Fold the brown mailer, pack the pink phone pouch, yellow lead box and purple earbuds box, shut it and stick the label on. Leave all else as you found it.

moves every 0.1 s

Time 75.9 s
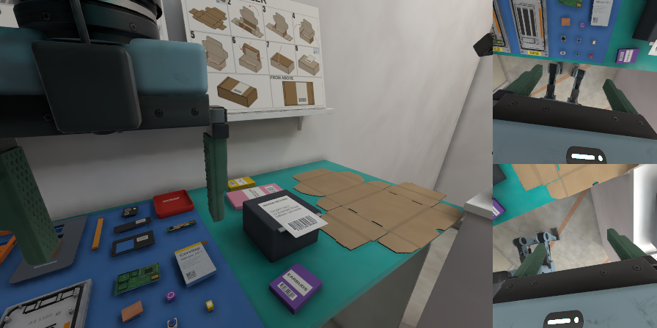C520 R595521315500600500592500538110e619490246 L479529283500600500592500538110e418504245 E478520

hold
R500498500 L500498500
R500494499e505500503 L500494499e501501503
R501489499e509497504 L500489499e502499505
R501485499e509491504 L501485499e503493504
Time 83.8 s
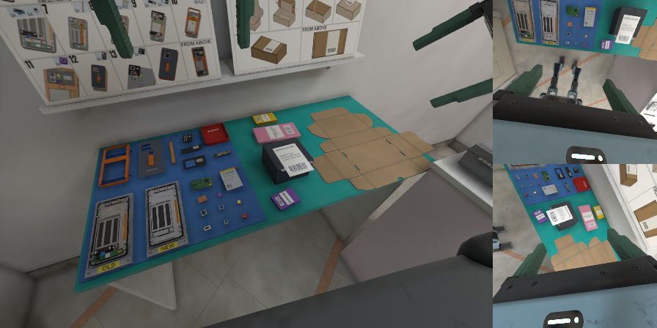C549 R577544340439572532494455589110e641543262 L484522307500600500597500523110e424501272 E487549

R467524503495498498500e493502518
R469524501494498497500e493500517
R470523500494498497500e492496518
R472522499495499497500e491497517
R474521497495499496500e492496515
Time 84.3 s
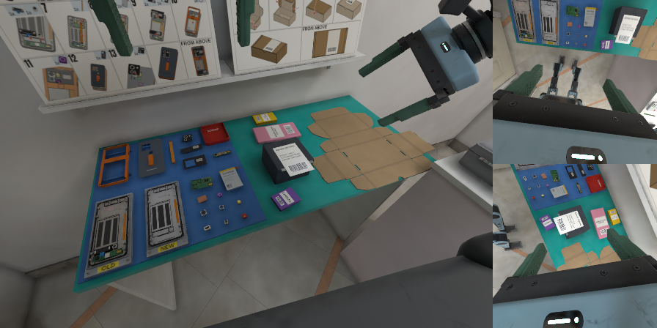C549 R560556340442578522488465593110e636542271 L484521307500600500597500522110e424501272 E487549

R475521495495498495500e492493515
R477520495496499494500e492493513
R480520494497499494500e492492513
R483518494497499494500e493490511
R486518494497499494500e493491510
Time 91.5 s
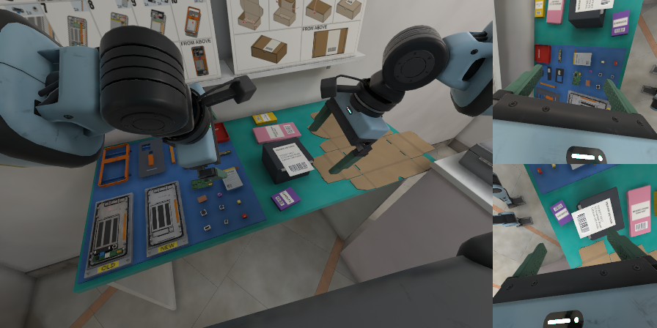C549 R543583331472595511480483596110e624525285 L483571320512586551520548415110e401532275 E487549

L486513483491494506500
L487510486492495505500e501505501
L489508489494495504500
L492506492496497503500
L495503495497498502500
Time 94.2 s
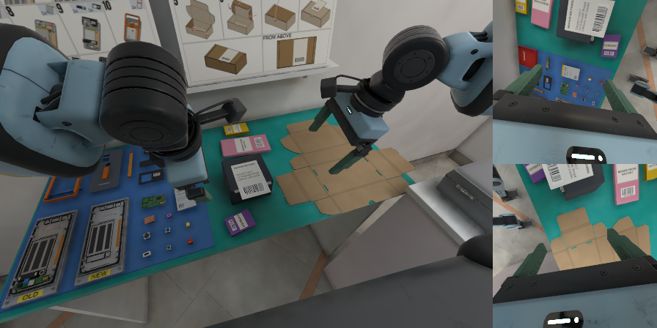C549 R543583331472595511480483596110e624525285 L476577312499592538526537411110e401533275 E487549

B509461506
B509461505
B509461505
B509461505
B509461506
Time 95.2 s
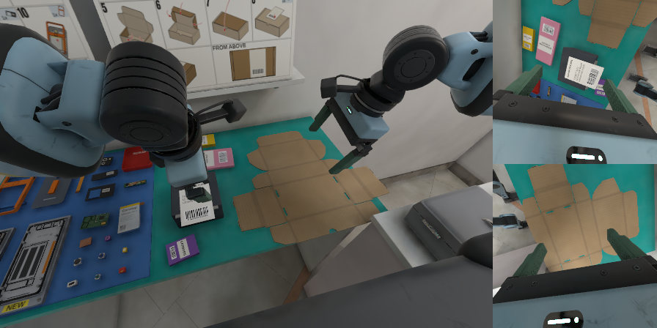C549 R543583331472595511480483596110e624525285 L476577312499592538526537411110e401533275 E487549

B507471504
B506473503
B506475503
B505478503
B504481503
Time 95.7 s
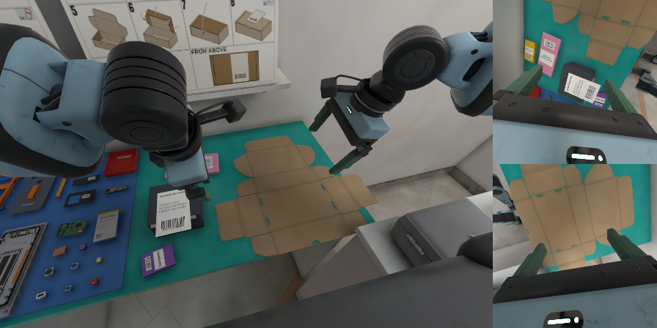C549 R543583331472595511480483596110e624525285 L476577312499592538526537411110e401533275 E487549

B503484503
B503487502
B503490501
B502493501
hold
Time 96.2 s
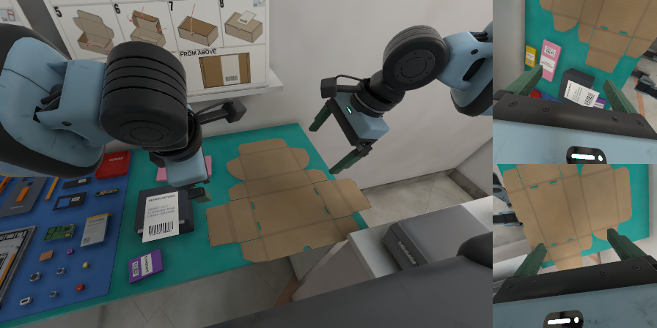C549 R543583331472595511480483596110e624525285 L476577312499592538526537411110e401533274 E487549

hold
hold
hold
hold
hold
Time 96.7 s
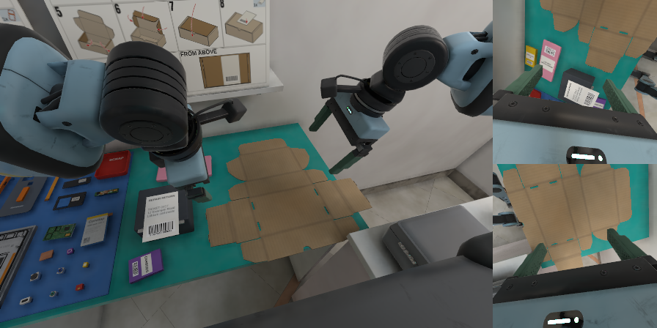C549 R543583331472595511480483596110e624525285 L476577312499592538526537411110e401533275 E487549

hold
hold
R503505496500500500476 L500507502500500500476
R506511491500500500460 L501515504500500500460
R507514489500500500460 L502519505500500500460
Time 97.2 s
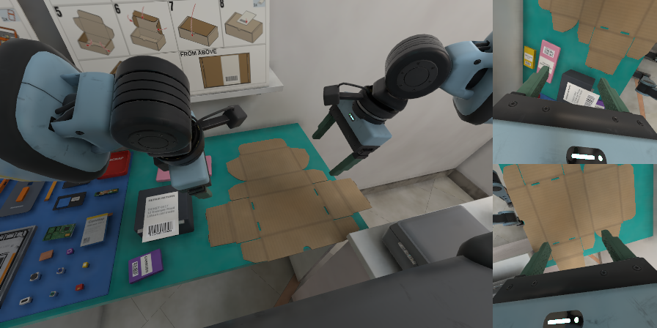C549 R545586329472595511480483596084e626526284 L476581313499592538526537411082e401535275 E487549

R506513489500500500460 L502518504500500500460
R506513489500500500462 L501517504500500500463
R507512490500500500460 L501517505500500500460
R507512490500500500467 L501518505500500500467
R506514490500500500466 L501520505500500500469
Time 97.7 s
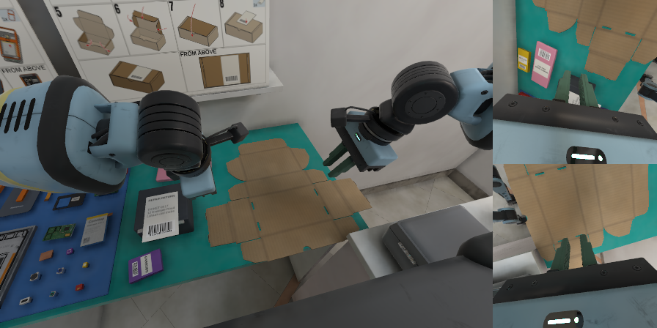C549 R549593323472595512480483596012e630531279 L477591315499592538526537411010e402541276 E487549

R502522492 L501528509
R497531496 L500537515e504518502
R491545501499500500500e489506516 L500550520e506524502
R486552504e482506523 L499554523e507528501
R490536504 L499536515
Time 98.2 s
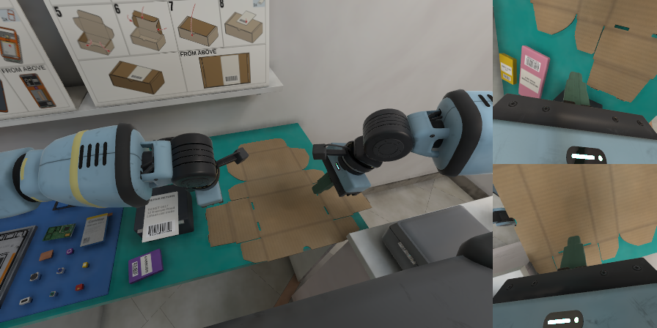C549 R545614322473596510480484597000e626535284 L477614324498593538526537411000e405552277 E487549

R496513501 L500512505
hold
hold
R501511502 L500512500500499500500
R502521504 L500523500
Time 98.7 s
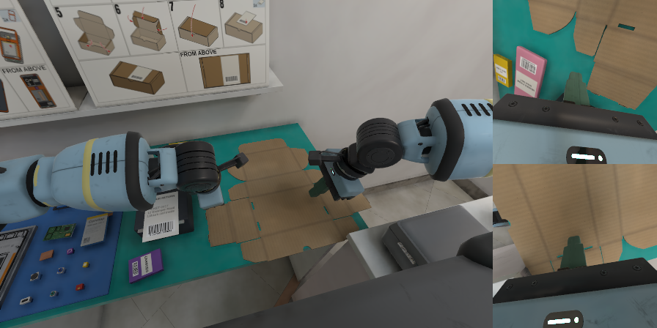C549 R545618323473596511480483597000e625536287 L477619325498592538526537411000e406555277 E487549

R502523502e498515503 L501524499
R501518501 L501519500
R500513500 L501515499
R499509500 L500512498
R500505500500499500500 L501506493500499500500
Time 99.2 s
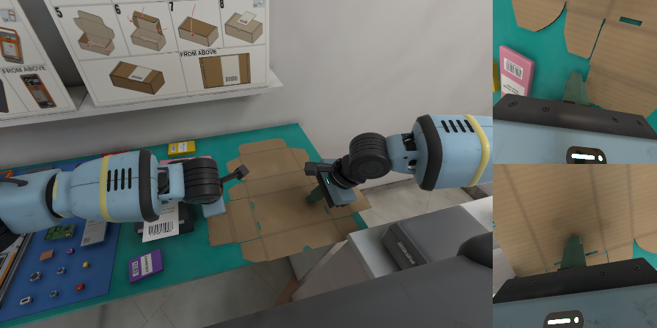C549 R545626324473596511480483596000e624542288 L477627324498592539526538411000e407561277 E487549

R500502500500497500500 L502505486500498500500
R500501500500495500500 L502505479499495500500
R500501500500493500500 L502505476498493499500
R500501499501492500500 L502505475498492499500e501504500
R499501499501492500500 L502505475498492500500
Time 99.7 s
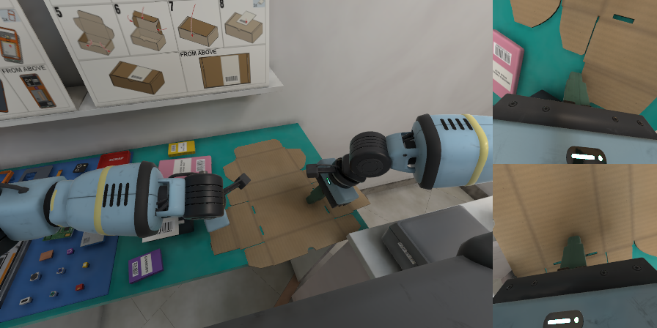C549 R545626323472596508469483593000e624541288 L478626316494592540536539415000e407562276 E487549

R499501499500493500500 L502505478498493500500
R499501500500494500500 L503505481498494500500
R500501500500496500500 L502505486497496500500
R500501500500498500500 L502506489497498499500
hold
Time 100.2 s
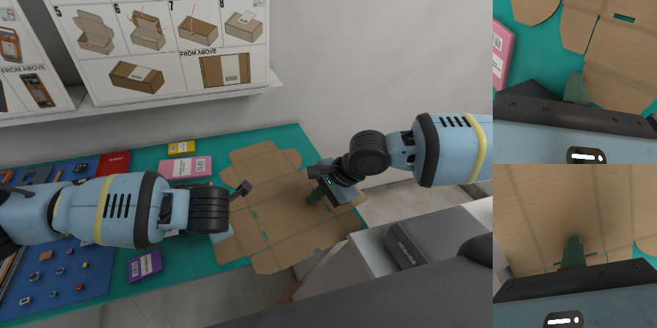C549 R545626323471596505461483591000e623541288 L479626310491591540543539419000e408563276 E487549

hold
hold
R500502500 L502504492
L502501490497500500500
R500503500 L501498493
L500494500
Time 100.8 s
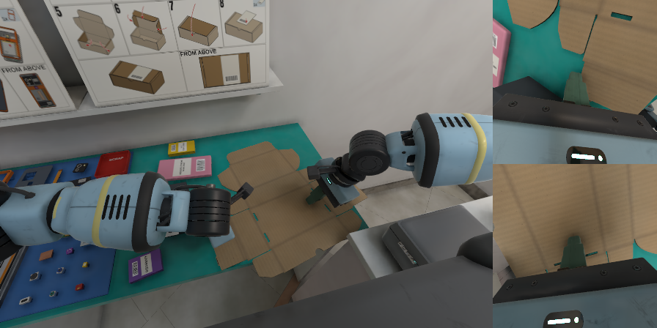C549 R545626323471596506461483591000e623542289 L479625308491592538543538418000e408563276 E487549

L501487504
L504481503500500500520
L515476494501500498500
L527474484502500496534e516490508
L541479475502500495500
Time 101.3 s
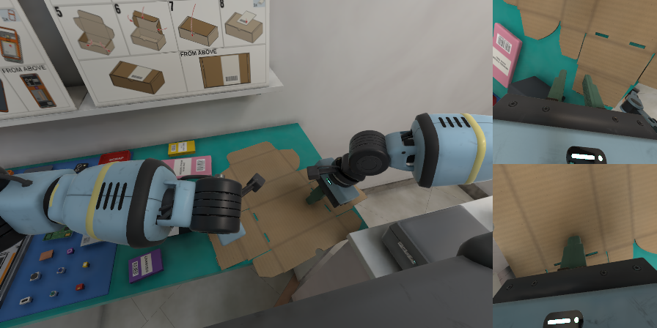C549 R545626323471596506461483591000e623542289 L488614304495592540545538419036e412559279 E487549

L552487471503500494521
L558494471504501493500
L558498473505503493518
L559507477506506495500e552508504
L557515481508508497510e553508500
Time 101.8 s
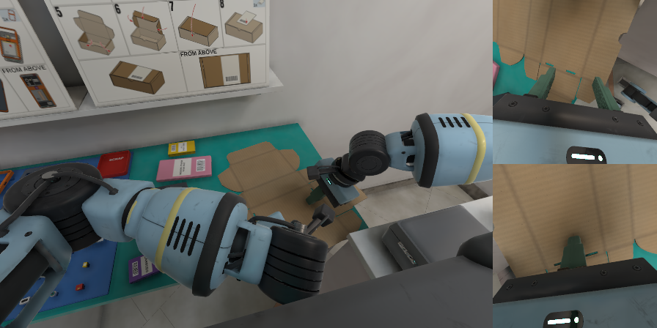C549 R545626323471596506461483591000e623542289 L519613290507587548544541420074e437563283 E487549

L546522489511507499500e545509496
L531525496512506501500
L515517499508504502500
L504506500
hold
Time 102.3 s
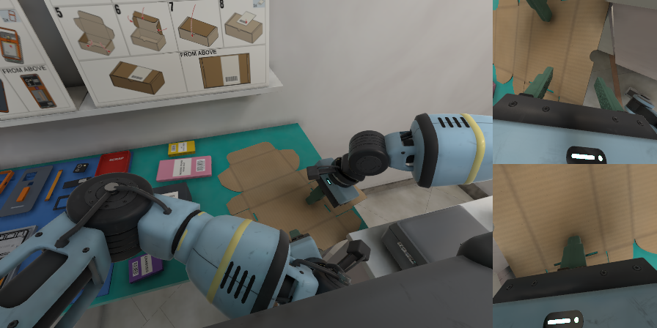C549 R545626323471596506461483591000e623542289 L531621288510580559537552423076e453567281 E487549

L499501501
hold
hold
L500501501
hold
L500501501
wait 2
L498509506501499500500
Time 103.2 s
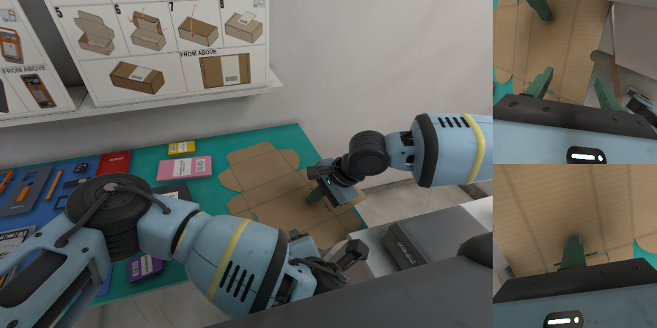C549 R545626323471596506461483591000e623542289 L531622288510580559537552423076e453567281 E487549

L495518513502499501500
L494519515503499502500
L494513513502500501484
L497502507500500499500
L499493502497500499474
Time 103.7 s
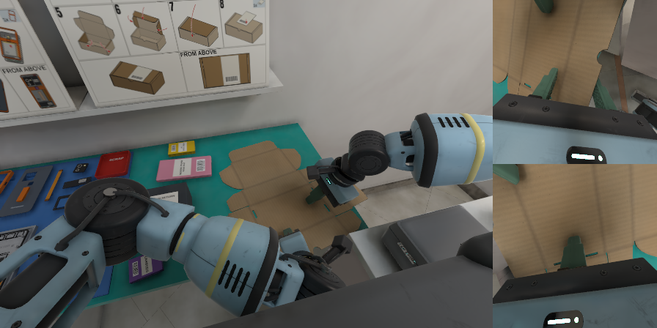C549 R545626323471596506462483591000e623542289 L528628294508579561537554425053e450569281 E487549

L501489499496500498500
L502488499497500498473
L501490500498500499500
L500489504500499499490e498492503
R500503499 L498493506500499500490
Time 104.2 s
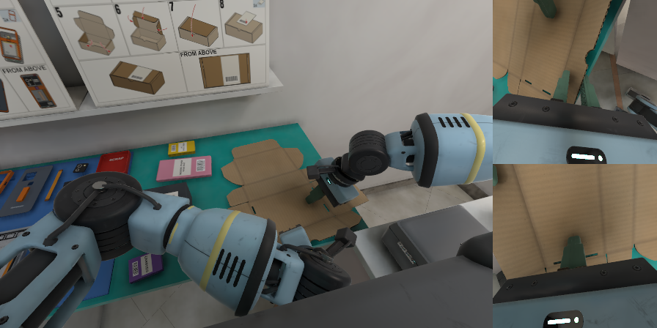C549 R545626324471596506462482591000e623542289 L528623293510581557538550422020e449567282 E487549

L499494506501500500490
L500496505500500500491
L500498502499499499494
L500499502499499499494
hold
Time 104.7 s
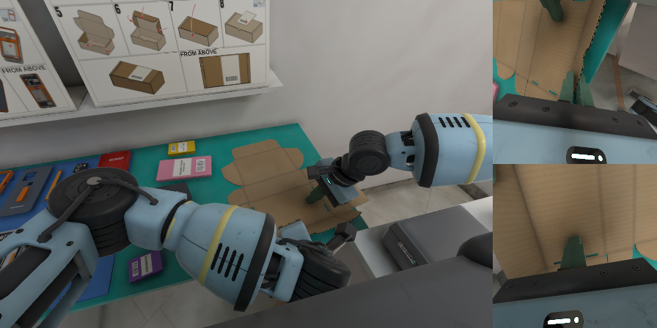C549 R545626323471596506461483591000e623542289 L528621295509581558538551423007e448565282 E487549

hold
R500492499 L499499502500505500500
R499482503498500502500 L498495505501510500500
R491481523492504510500e498506502 L498496503499507499500
R482486543485508519500e489520511 L500498499496502498500
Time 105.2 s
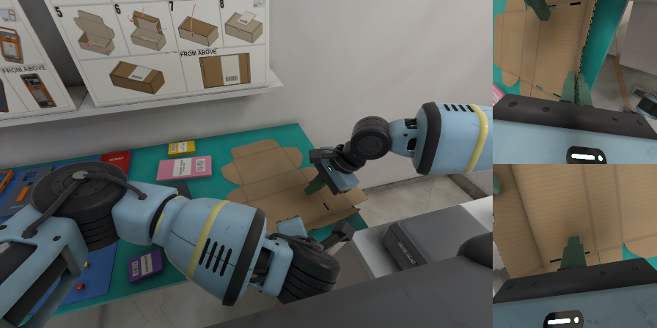C549 R542620330462593499467487593000e624542289 L527619296515580558530552420004e445563284 E487549

R478490553483509522500e480522519 L502500496495500498500
R478491554484509521500e473520523 L503500494495499498500
R477496553489506515500e465518526 L502500492496499498500
R477501552495503508500e457516528 L502500493497500498500
R478509546498502504500e454515527 L502501495497500499500
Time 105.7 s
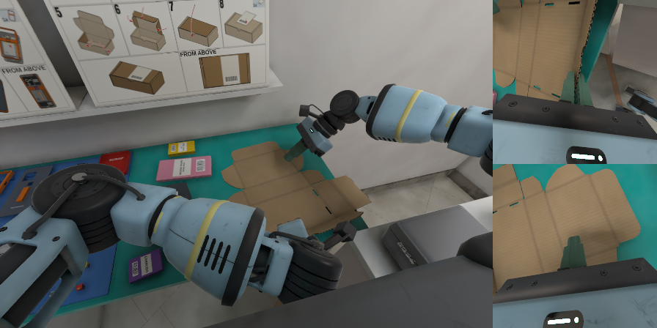C549 R530618358437577487479500598000e607553301 L528619293516583553532546417005e444564283 E487549

R480516538 L501500496
R486520525 L501500497
R492519512
R497514504
hold
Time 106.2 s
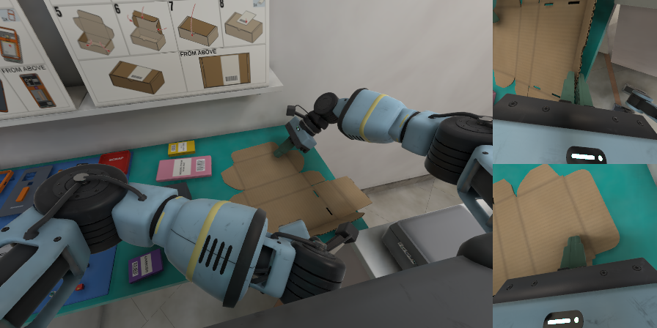C549 R525625367437576487480500598000e591560308 L528619292516584553532546417005e445564283 E487549

R500504501
hold
hold
L499493501500500499500
L498480505501499500500
L497471509
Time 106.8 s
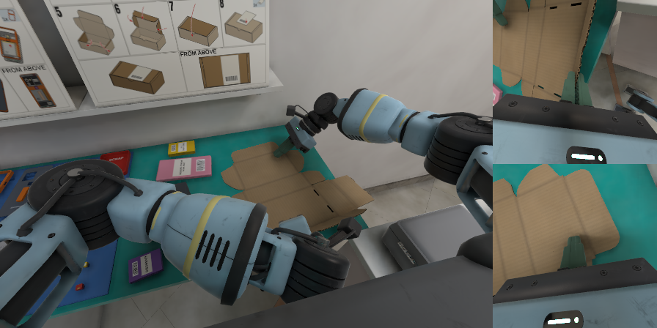C549 R525625367437576487480500598000e591560308 L528613293515583554533547418003e445562284 E487549

L496467512e493480504
L493466518498500499500e487479504
L491466524496500498500e481481503
L489470530494500497500
L487473535492499496500
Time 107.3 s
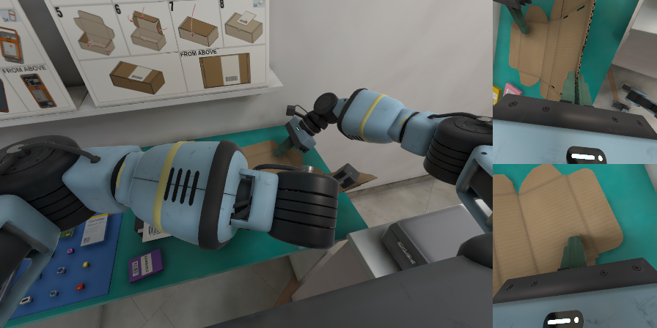C549 R525625368436576488480499598000e591560308 L524596303519587546533538414004e437552285 E487549

L485478539489499495500
L483483545486499494500
L482490548485499494490
L482497548485499494500
L483503545484499493500
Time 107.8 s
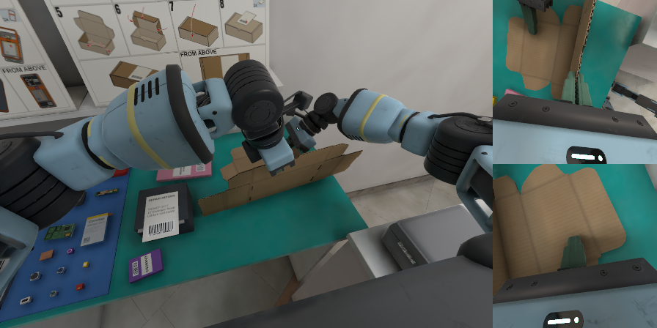C549 R525625368436576488480499598000e591560308 L516588324529594518535507407003e429552285 E487549

L483507542484498493500
L485510537486498494500
L487512532488497495500
R505498502 L489515525490497495500
R514489508 L492516519491497496500
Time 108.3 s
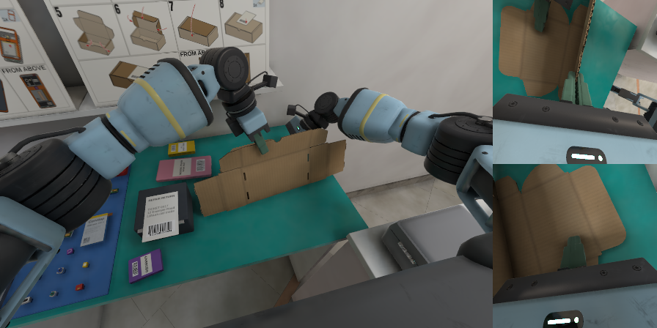C549 R526625368437576487480500598000e591560308 L509593340539592494535479409003e437554285 E487549

R526478514 L495517510493498497500
R536473514 L499519503494499497500
R545473511e512486499 L501519498495499498500
R551475509e513486497 L501513498497500499500
R554479505e515490495 L501508498
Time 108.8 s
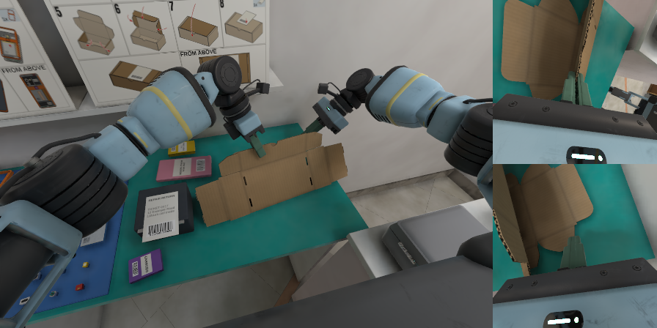C549 R549611374437576488480500598000e596554307 L509598341543589486535469412003e442556285 E487549

R555485501e515493494 L501505498499500500500
R554489495 L503500494501500501500
R551489489 L505492487505500502500
R545491483500502499500 L508487478508500503500e475499500
R536492481500505499500 L511484471509500504500
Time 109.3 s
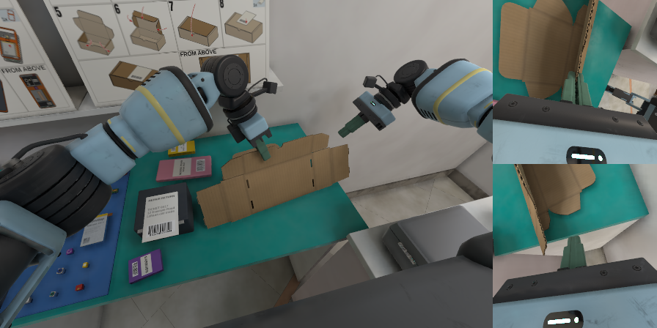C549 R576605368437577489483500598000e609550300 L512593334540591493536477410003e436556284 E487549

R531493480500507500500 L513485465510500504500
R529493480500508500510 L514489462511500504500
R526495482500506499509 L514494460510500504500
R521496484500503499524 L515499460509500504500
R513497488500498497500e510493489 L514505467506501503500e501498500
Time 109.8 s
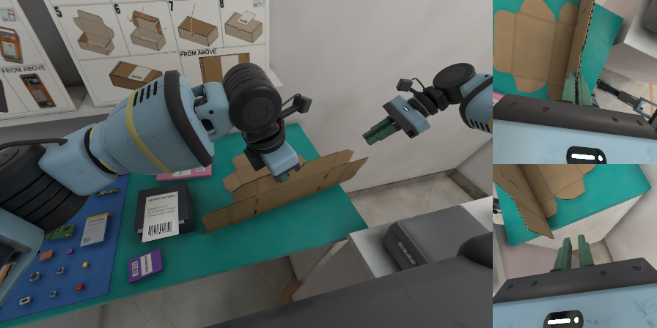C549 R590602359437578496492500600021e626548286 L520589313533594511537498407003e429555284 E487549

R505498492501493495533 L512511477503504501500
R498499495501489494500 L508516489501505500500
R495501497501487494528 L505524499500507500500
R494502499501486494500 L502533508500508500500
R492503499501486494528 L499538514500507501500
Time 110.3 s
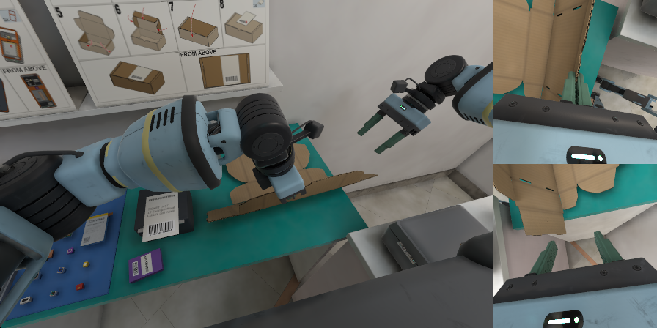C549 R588601356448584485471499596075e624545288 L523599310534594510527500404003e431558284 E487549

R488502497501487495500 L497533512499506501500
R485503495501487496528 L496530509499504500500
R482504495501487498500 L497528508500503500500
R480506496500488499500 L498525506
R481507496500491500500e492499507 L499521503499501500500
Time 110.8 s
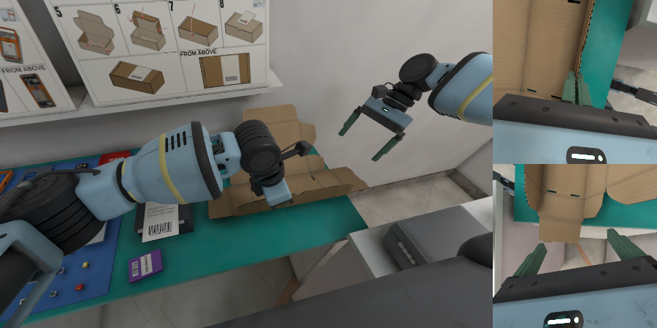C549 R579604354457587475449500586110e619546293 L522613314534594508521500402003e431566282 E487549

R485506497500495500500 L499516500499501500510
R492504498500498500500 L500509500499500500506
L500505500
R496503500500499500500 L501508500
R490506499500498500500 L500518499e501505499
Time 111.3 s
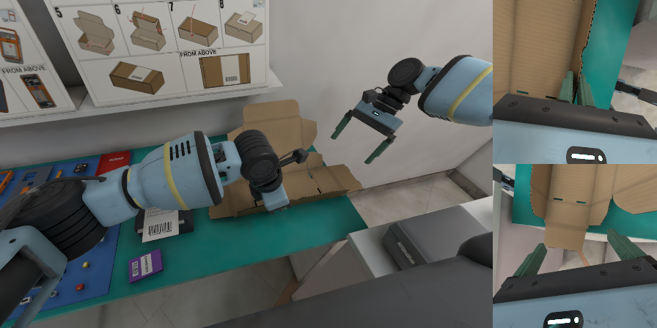C549 R575606353458587473445500584110e617546294 L522619314534594507520500402009e431569281 E487549

R486509497 L500522499
R485511497 L499521500500500501495
R489509499 L499521499499500501495
R495505500
L500508499498500500495
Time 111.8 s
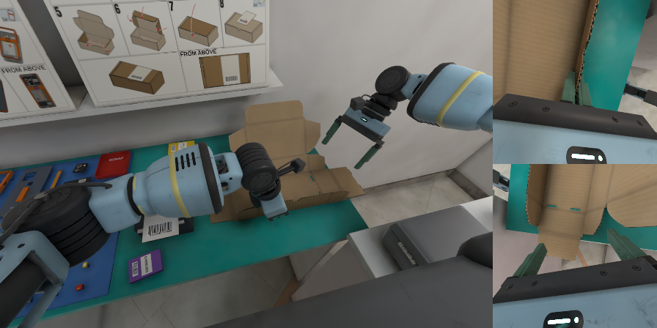C549 R569610352459587472445500583110e616547295 L522625314534594508520501402003e431572280 E487549

hold
hold
hold
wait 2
R493512502
R486523504500499501500
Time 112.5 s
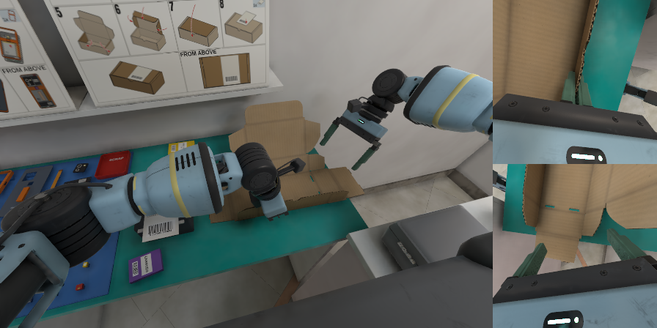C549 R567613353459587472445500583110e615548296 L522625314534594508520501402003e431572280 E487549

R485526501
R490522495e497506502
R498513480500499500500e512499491
R505503468500498500500
R508499461
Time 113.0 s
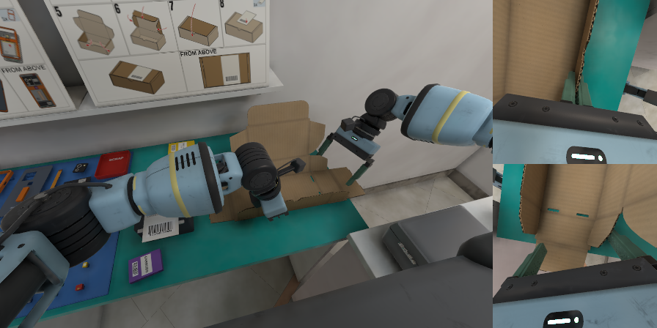C549 R565620343459587472443499582110e618550294 L522625314534594507520501402003e431572280 E487549

R506499460500502500500
R499499472499512500500
R491499487499523500486
R486499498499526501500
R487500504499522501465e505496494
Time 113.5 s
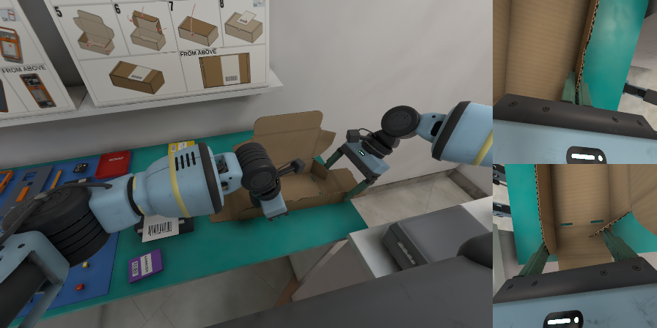C549 R562620334452587486472500596089e630549281 L522625314534594507520500402003e431572280 E487549

R490500509499513501500
R492499511500505500477
R496500508
R497500503
R490501499
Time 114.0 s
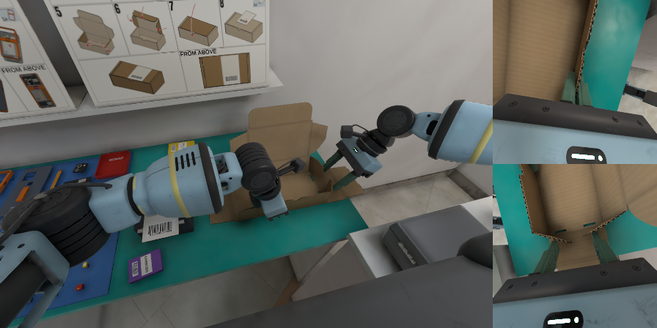C549 R559620337451587490480500598059e628548283 L522625314534594508521500402003e431572280 E487549

R481500498500499500507
R476500499
R475500500500500501510
R477500502
R480500503
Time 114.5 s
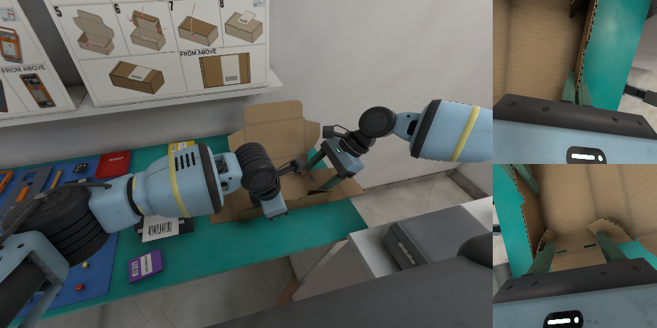C549 R548620337451587490479500598076e624549287 L522625314534594508521500402003e431572280 E487549

R487500503
R494500502500500500533
hold
hold
hold
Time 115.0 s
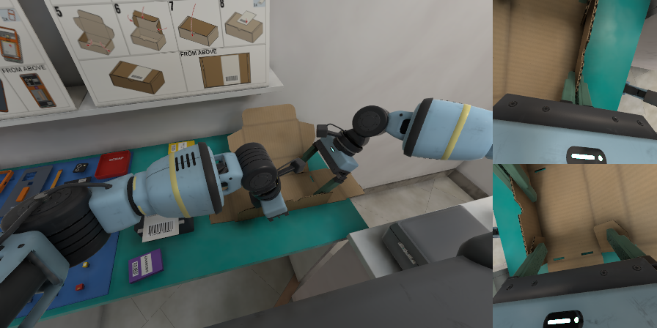C549 R545620338451587490479500598109e622550290 L522625314534594508521501402003e431572280 E487549

R503501499500500500460
R514500497500500500460
R529499495499500500460
R539497499499500502460e516496482
R545496507500500504460e515496482
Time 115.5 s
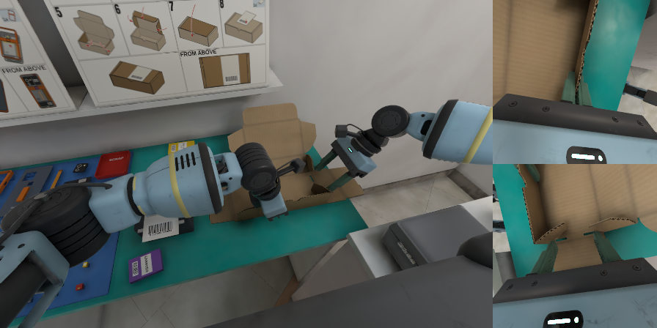C549 R558619337449585490479500598058e627549284 L522625314534594508520500402003e431572280 E487549

R554495513502502507464
R562496514503503509460
R565497515503503506473
R560500514502501502478
R541504510 L500499500500500496500
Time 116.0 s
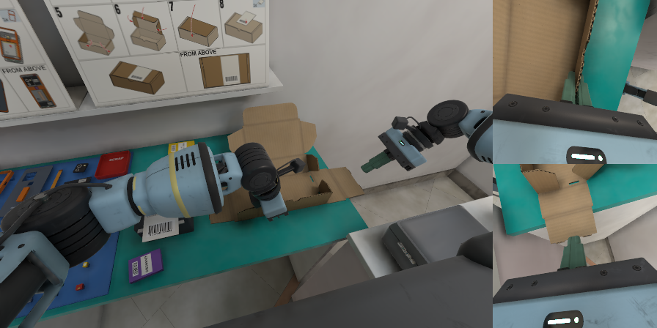C549 R590617344441580495483494598000e634550274 L522625314534594508520500402003e431572280 E487549

R520507505500500498500 L499494500501500492500
R502508501501500491500 L499492500501500490500
R490508498502500486500e500494501 L499492499501500491500
R479509495502500490500e499494503 L499495499501500494500
R473508494
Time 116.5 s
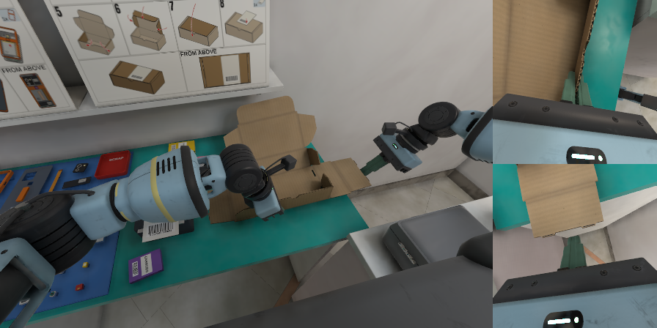C549 R587622343453588497482494598000e634548275 L521622314546589510520500402003e425574278 E487549

R481499496
R492488499
R495481499500500502500 L501502500499500501500
R493480498499500504500 L501504500499500503500
R490482497499500506500 L502506500498500505500
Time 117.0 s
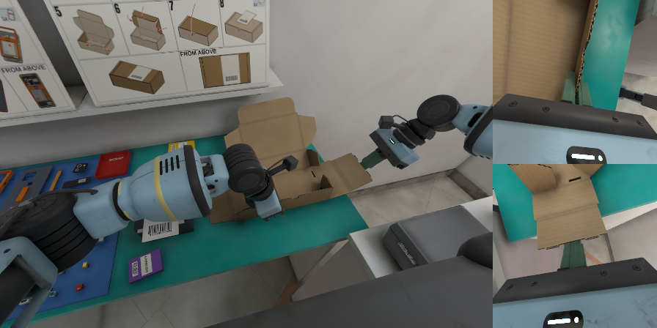C549 R581614342449586496483494598000e634547274 L521623314543590509520500402003e426574278 E487549

R488485497499500506500 L502507500498500506500
R485489496498500507500 L501508500498500506500
R482491496498500507500 L501507500498500506500
R478488496 L500505500499500504500
R476485495
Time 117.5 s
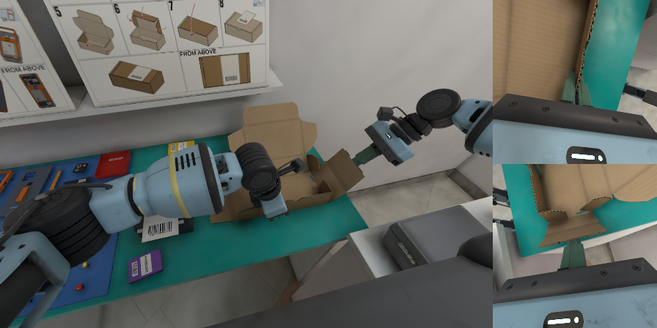C549 R571607340441581495483494598000e634547274 L522625314534594507521500402003e431572280 E487549

R476486494
R480490495
R489495498
R500499500 L500503500499500500500
R517497503
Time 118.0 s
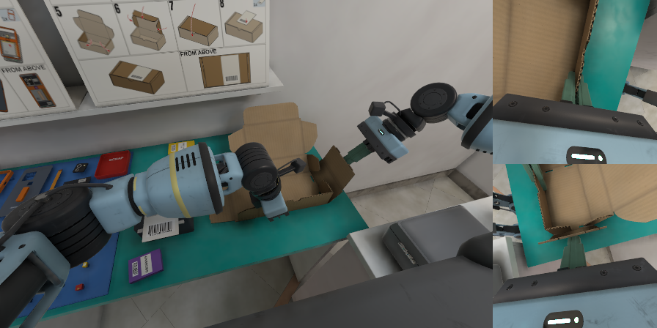C549 R566604339441581495483494598000e634546275 L522625314534594507520500402003e432572280 E487549

R531493503500500501515
R535485495
R527480484500500500523
R500488474500499499500
R472501468500499497505
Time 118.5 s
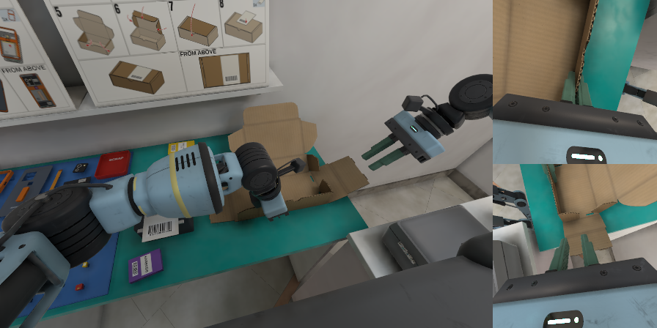C549 R575597331442581495483494598028e639545265 L522625314534594507520500402003e431572280 E487549

R457511471499499493500
R454516477499499488503e491497520
R456522483499498485500
R461525488500498485500
R469530492500499489500
